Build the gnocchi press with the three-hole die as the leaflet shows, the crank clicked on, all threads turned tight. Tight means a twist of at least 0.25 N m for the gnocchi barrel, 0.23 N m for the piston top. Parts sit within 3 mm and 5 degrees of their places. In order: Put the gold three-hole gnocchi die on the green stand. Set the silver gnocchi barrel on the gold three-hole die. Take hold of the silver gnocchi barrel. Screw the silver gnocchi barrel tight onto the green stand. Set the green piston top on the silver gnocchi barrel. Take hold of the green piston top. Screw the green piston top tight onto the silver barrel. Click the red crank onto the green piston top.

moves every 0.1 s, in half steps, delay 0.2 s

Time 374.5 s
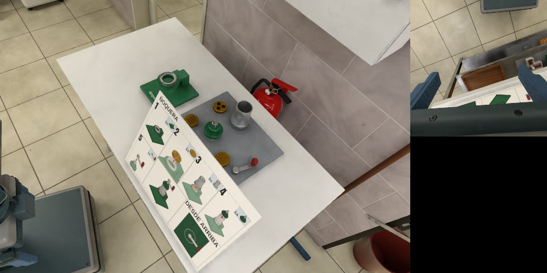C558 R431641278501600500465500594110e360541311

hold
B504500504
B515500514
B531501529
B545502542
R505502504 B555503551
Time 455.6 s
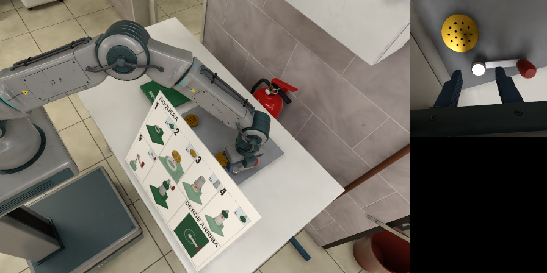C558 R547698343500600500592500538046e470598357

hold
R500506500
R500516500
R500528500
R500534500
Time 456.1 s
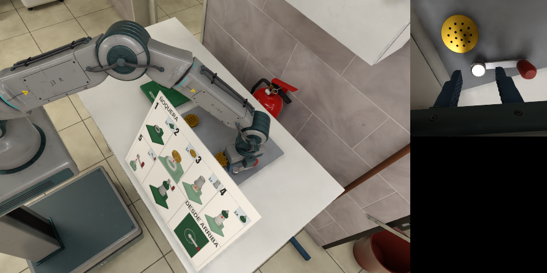C558 R547698343500600500592500538046e470598357

R500528500
R500516500
R500508500
hold
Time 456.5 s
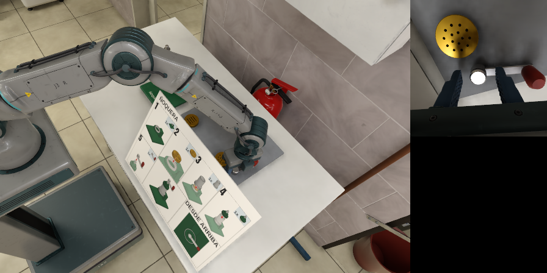C558 R547704343500600500592500538046e472602357

R500500500
R500498500500502500460
R500498500500502500460
R500500500500500500466
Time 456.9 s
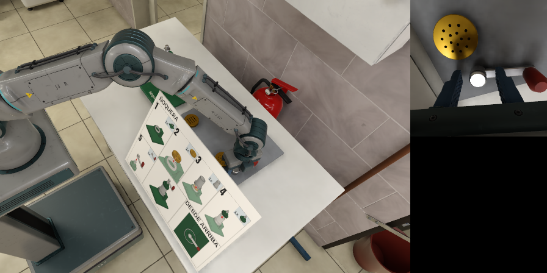C558 R547705343500600500592500538046e472602357

hold
hold
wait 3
R499488502500496500500
R498474504500488500500
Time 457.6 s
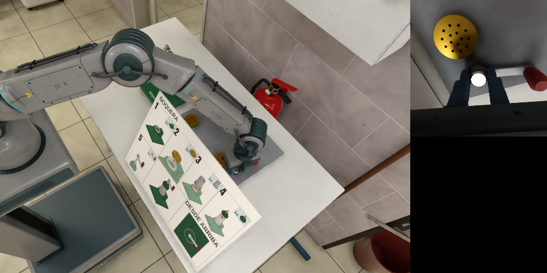C558 R547705343500600500593500538023e472602357

R493456510500464500500
R487446518502438501500
R479442530502420501500
R473444543502412501500
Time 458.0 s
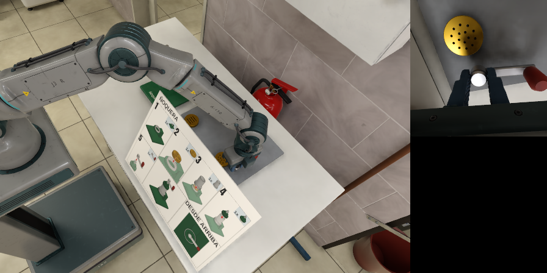C558 R546699345500600500584500554023e471599357

R467450551500410500500
R464454552500410500500
R464458554501410503500
R463460555501408503500
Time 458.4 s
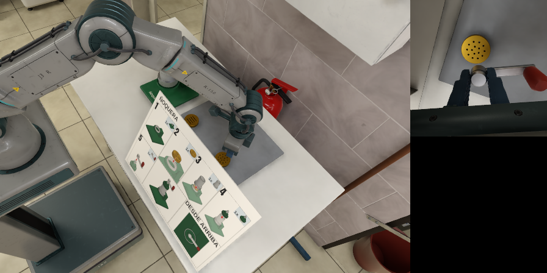C558 R540688353501600500536500593023e465587357

R462462557502408501500
R460462556502410501500
R460462556500410500500
R460464556500410500500
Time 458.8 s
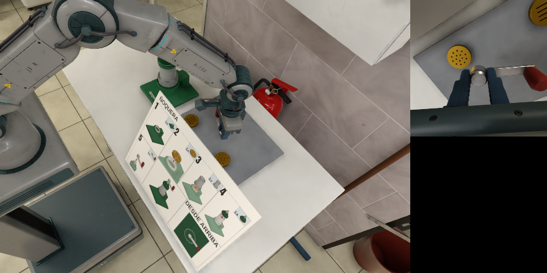C558 R532679365500600500471500596023e458577356

R459466558502410501500
R460466556501410503500
R460466556501410503500
R460466556502410501500
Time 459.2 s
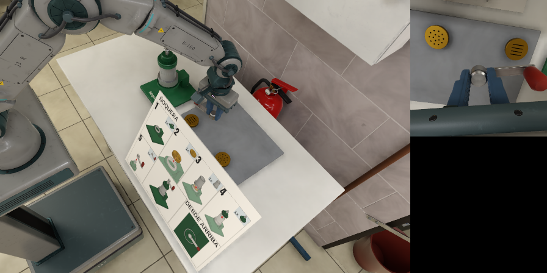C558 R523672377500600500419500558023e452570356

R458466555502410501500e474476503
R458466555500410500500e474478503
R457466557500410500500e478482500
R458466555502410501500
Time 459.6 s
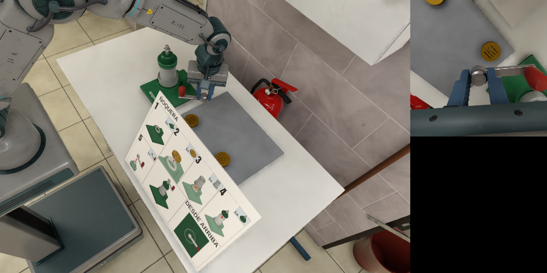C558 R515665388500600500400500496023e447565355

R456466555502410501500
R456466555502410501500
R456466556500410500500
R458466555500410500500
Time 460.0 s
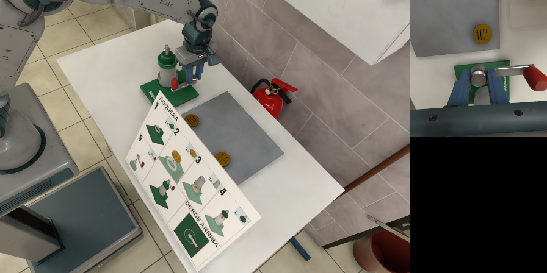C558 R506658400500600500423500436023e442561355

R458464555502410501500
R457464553501410503500
R455464552500410500500
R455466552502412501500
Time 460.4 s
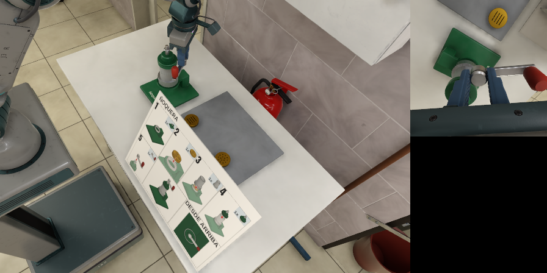C558 R497651412500600500478500402023e439559355

R456468550502416501500
R461474546500422500500
R471488533500442500500
R482498520499464502500
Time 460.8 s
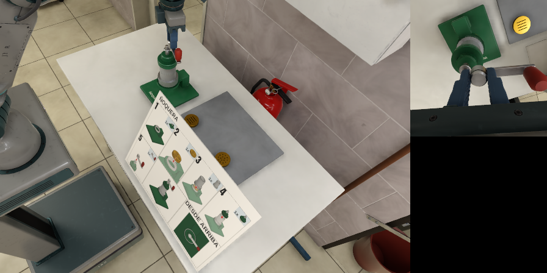C558 R488644422500600500540500408023e438558355

R492502507499484502500
hold
hold
hold
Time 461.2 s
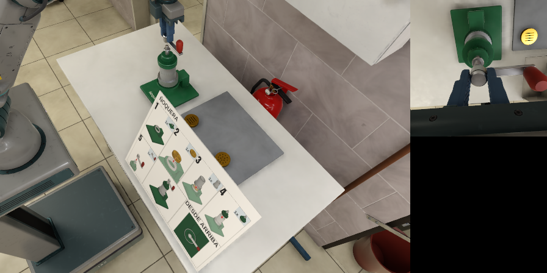C558 R484643426500600500560500420023e439559357

hold
R500500500501500498500
R500506500
R498514499500502500500
R498520499
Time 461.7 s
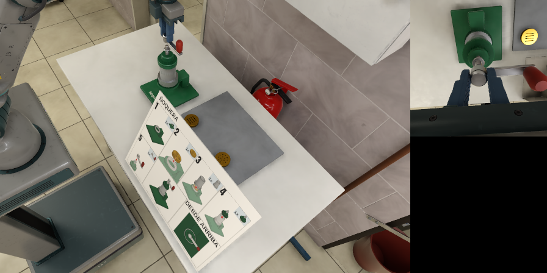C558 R484643426500600500560500420023e439559356

R500520500
R500518500
R501520498
R501520498
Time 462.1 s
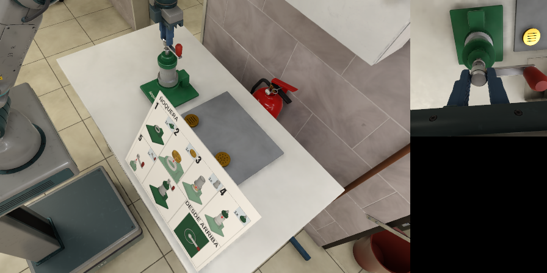C558 R484648426500600500559500419023e440560357

R500518500
R498514499
hold
hold
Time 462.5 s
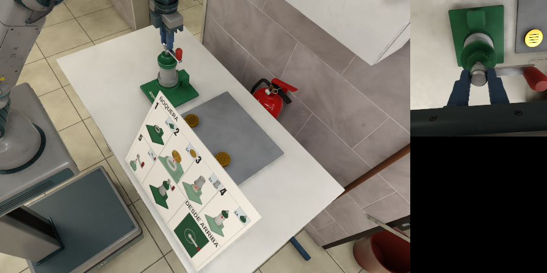C558 R484651426500600500559500419023e441561357

R501508498
R499516497
R499524497
R498530499
R498530499
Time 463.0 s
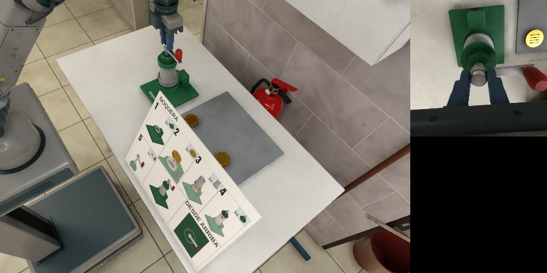C558 R484651426500600500559500419023e441561357

hold
hold
R498518499
R498510499
R498500499
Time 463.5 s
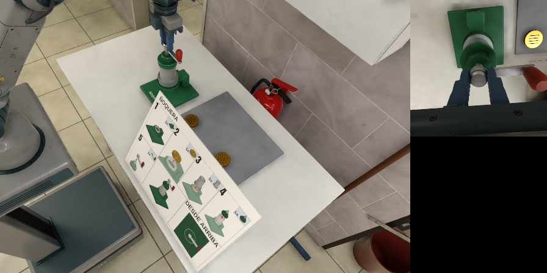C558 R484652426501600500559499419023e441561358

R498494499
R498492499
hold
hold
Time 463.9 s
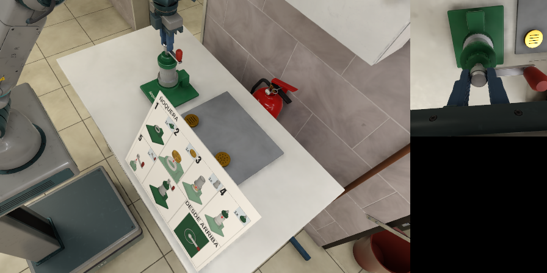C558 R484652426501600500559499419023e441561358

R498492499502500501521
hold
hold
hold
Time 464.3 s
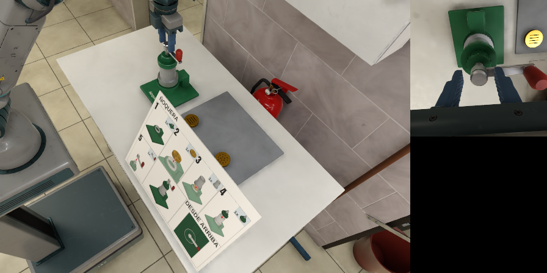C558 R484651426501600500559500419044e441561357

R501498498
R501486498
R499468497
R495450496
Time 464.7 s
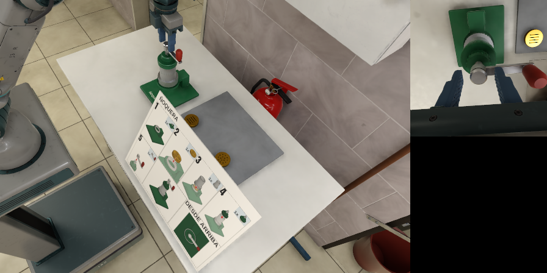C558 R484651426500600500559500419044e441560357

R486436487500500500540
R470428475500500500540
R459432465500500500540
R458444462500500500526
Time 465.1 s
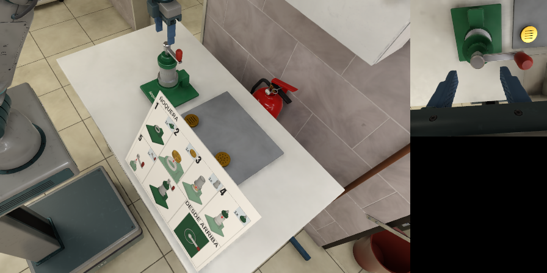C558 R482640424500600501559500419074e437557355

R464462468
R475480477
R485492489
R495498496
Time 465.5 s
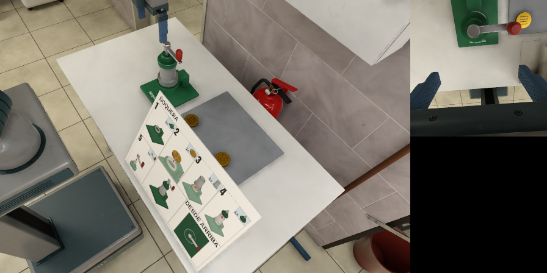C558 R474629417501600501559500419110e424549349

hold
hold
hold
hold
hold
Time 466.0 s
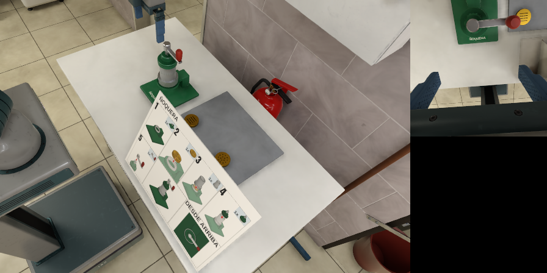C558 R473629416500600500559500419110e422548348

R501500498
hold
hold
hold
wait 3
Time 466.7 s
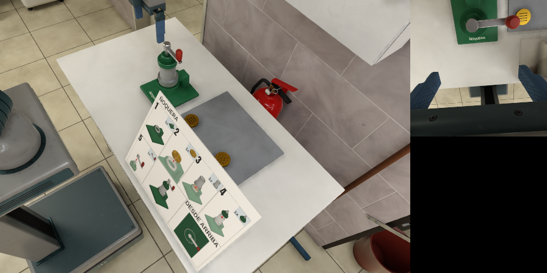C558 R473629416500600500559500419110e422548348

hold
hold
hold
hold
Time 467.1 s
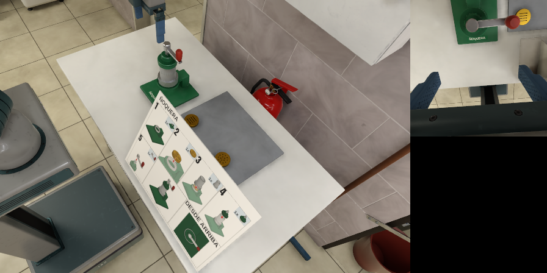C558 R473629416500600500559500419110e422548348

done
